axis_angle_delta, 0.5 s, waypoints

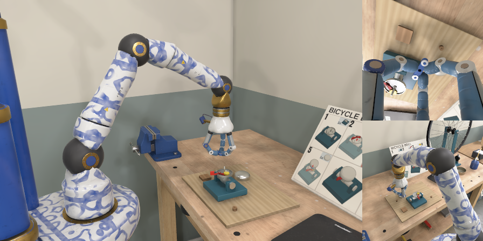R 513 -138 103, -3 1 -100, 84 -55 -3, 10, tips 0 -16 133, 9 6 132, -11 7 132. Base. Camera -309 -766 527, 68 68 -27, 70 -71 -4

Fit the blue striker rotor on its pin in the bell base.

position: -6.3 -6.8 1.0; rotation: 0.05 0.26 0.96 8.9; gripper: 0.7; thumb: 0.0 0.2 -0.1; index: -0.1 -0.2 -0.1; middle: 0.0 -0.1 -0.1
